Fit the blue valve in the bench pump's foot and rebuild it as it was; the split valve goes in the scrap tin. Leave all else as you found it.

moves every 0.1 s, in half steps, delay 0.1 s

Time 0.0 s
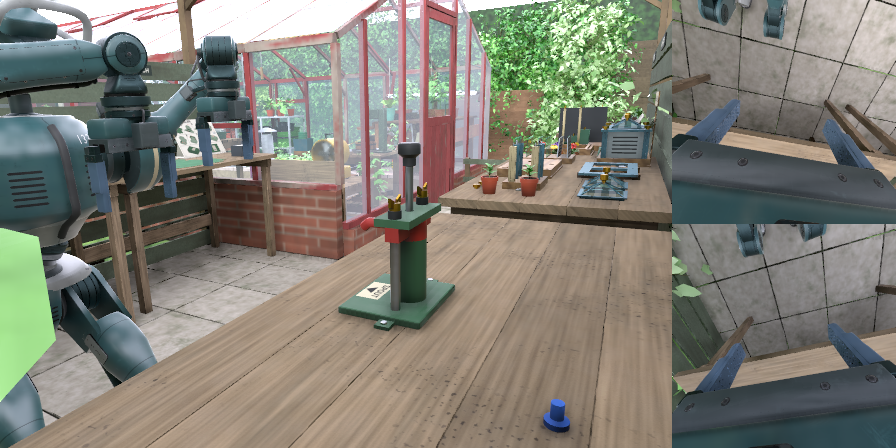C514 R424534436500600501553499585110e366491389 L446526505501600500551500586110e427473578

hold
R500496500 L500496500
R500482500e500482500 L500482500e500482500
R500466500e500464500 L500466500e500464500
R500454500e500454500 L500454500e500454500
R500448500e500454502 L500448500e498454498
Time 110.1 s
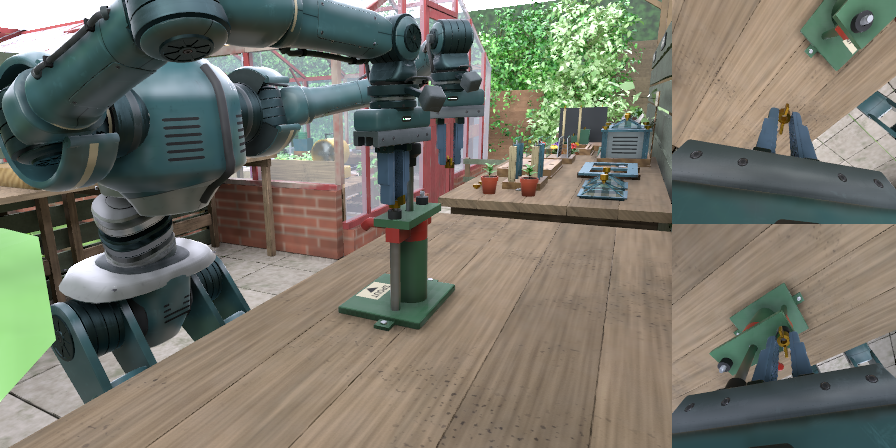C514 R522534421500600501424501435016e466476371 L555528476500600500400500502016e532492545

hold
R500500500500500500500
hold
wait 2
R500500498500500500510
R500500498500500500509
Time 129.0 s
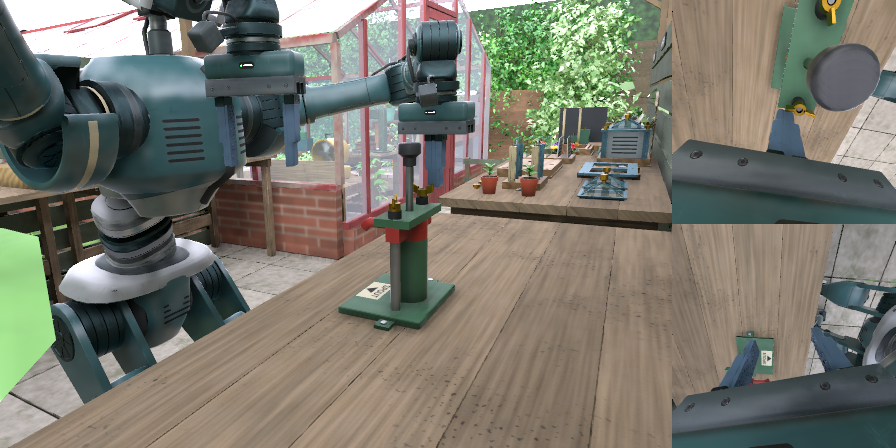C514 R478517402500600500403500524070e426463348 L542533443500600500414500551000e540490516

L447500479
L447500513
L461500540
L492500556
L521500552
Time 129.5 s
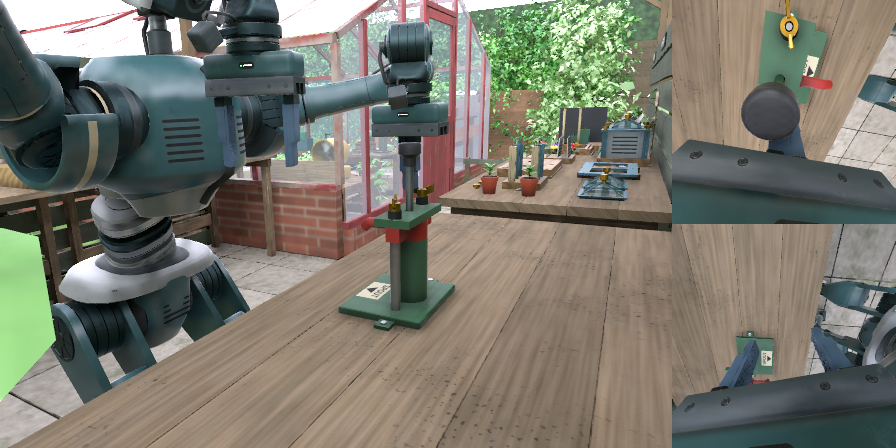C514 R478517401500600501403500524070e426463348 L532533447501600499414501551000e540490520

L545502530
L557500502
L546500471
L527500450
L492502445
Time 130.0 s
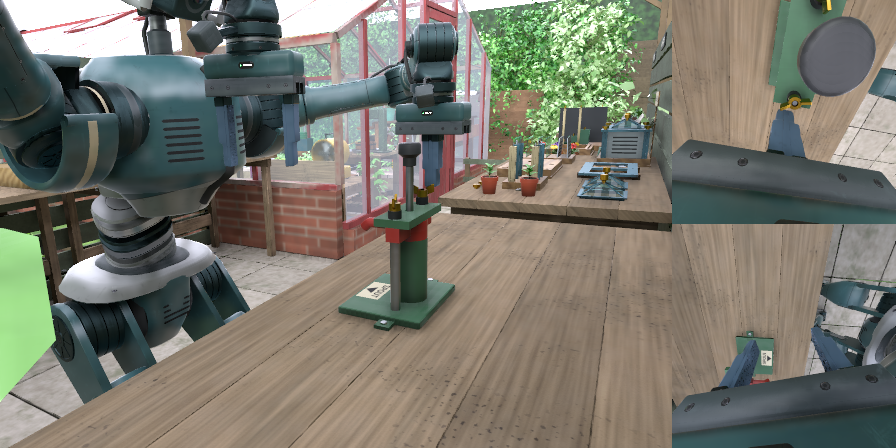C514 R478517402500600500403500524070e426463348 L543534446500600500414500551000e540491519

L462500457e502490459
L445500485e499486490
L446500518e498494516
L468502543
L493502553
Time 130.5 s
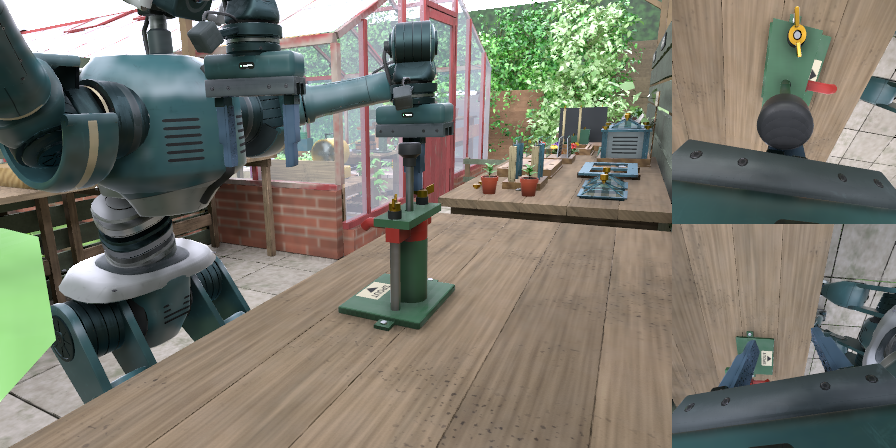C514 R478517401500600501403500524070e426463348 L532534445501600500414501551000e540490518

L516502544
L528500528
L530500514
L527500504
L523500503
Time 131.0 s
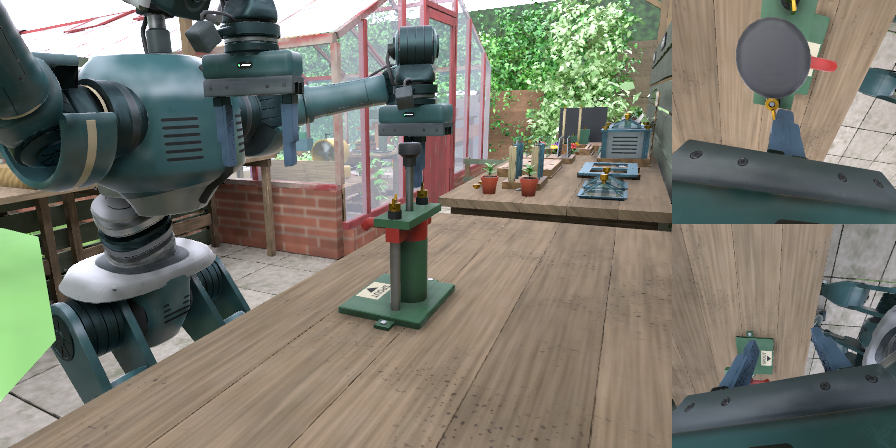C514 R478517401500600501403500524070e426463348 L536534451499600500415499552000e539491524

hold
hold
L508496503
L500490500
L498472498
L498456500
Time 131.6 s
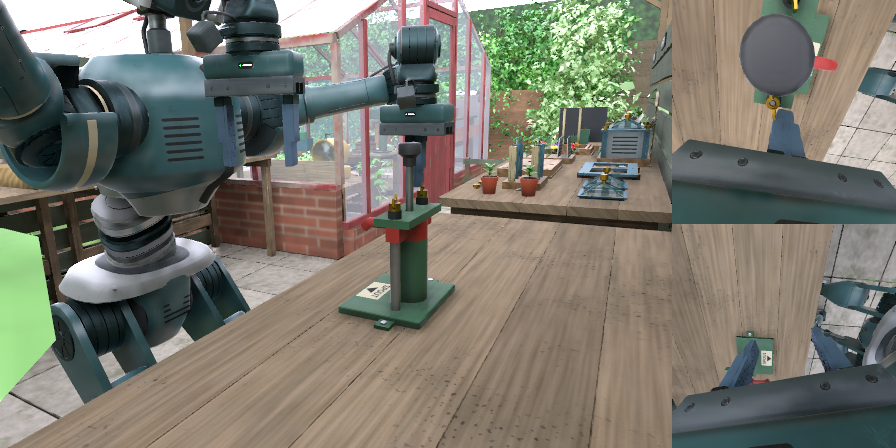C514 R478517402500600501403500524070e426463348 L535533451499600500414499551000e539490524

L509454521
L524458543
L530462567
L524468583500500500540
L505478594502500500540
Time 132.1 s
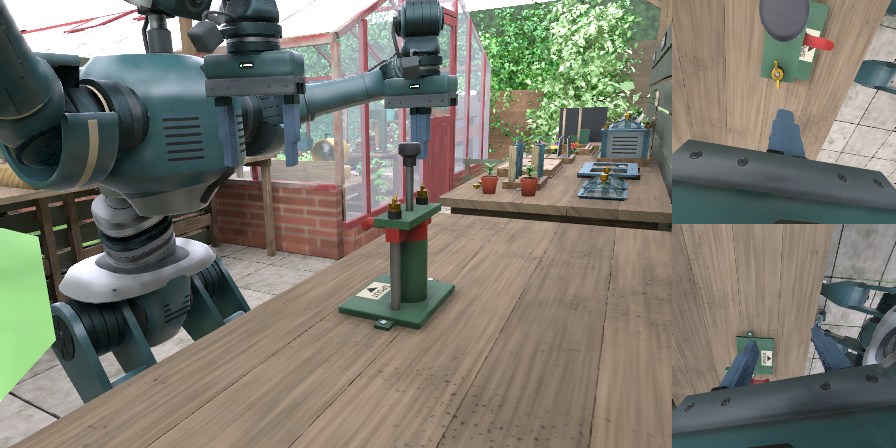C514 R478517401500600501403500524070e426463348 L540521462500600499414500551000e536488535

L488486599502500500540
L477488594500500500540e455504585
L476490584500500500540e456508575
L478492570502500500540
L483496555502500500532
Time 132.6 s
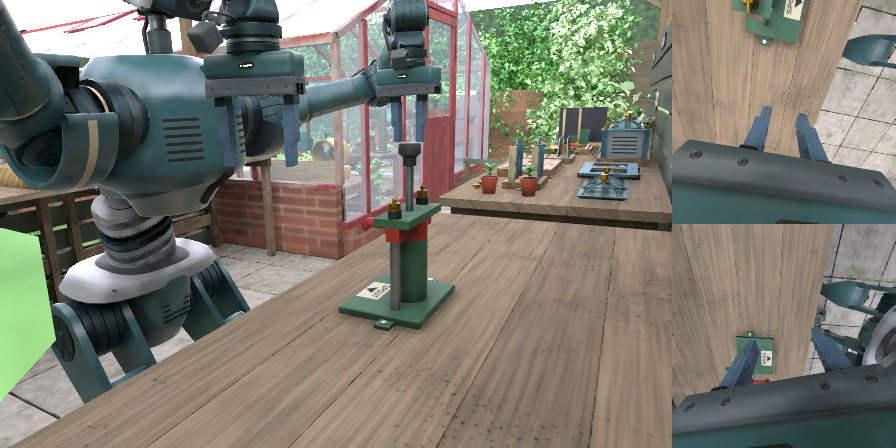C514 R478517401500600501403500524070e426463348 L536517486501600499414501551043e525491556

L489496536
L493498521
L497500508
hold
L500500500
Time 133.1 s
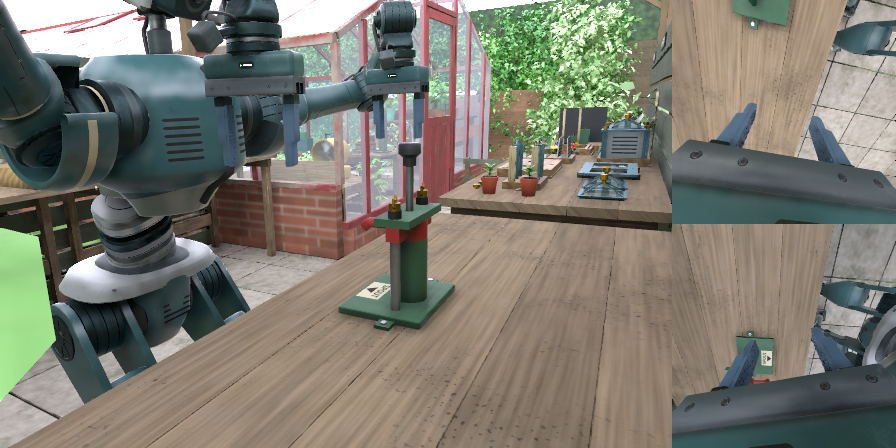C514 R478517401500600501403500524070e426463348 L533517493501600500414501551070e522492560

hold
hold
hold
hold
hold
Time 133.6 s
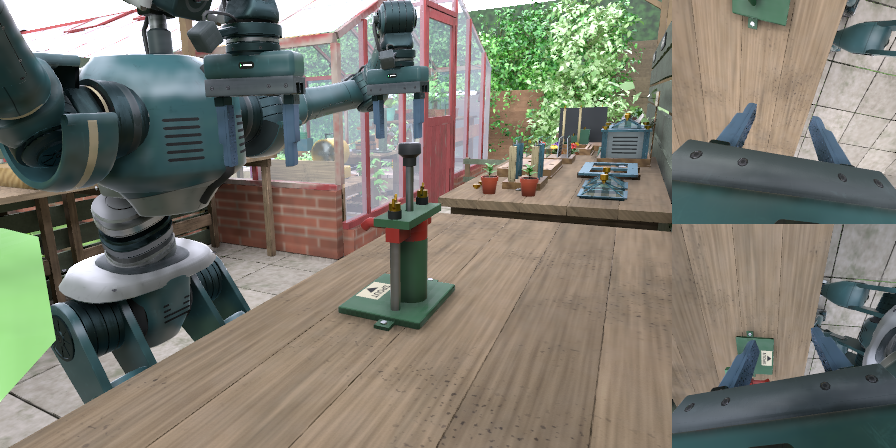C514 R478517401500600501403500524070e426463348 L533517493501600500414501551070e522492560

hold
hold
hold
hold
hold
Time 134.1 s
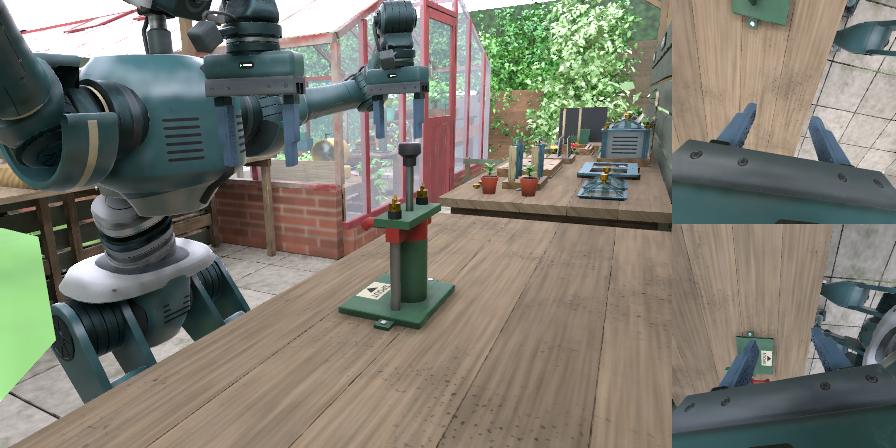C514 R478517401500600501403500524070e426463348 L533517493501600500414501551070e522492560

done
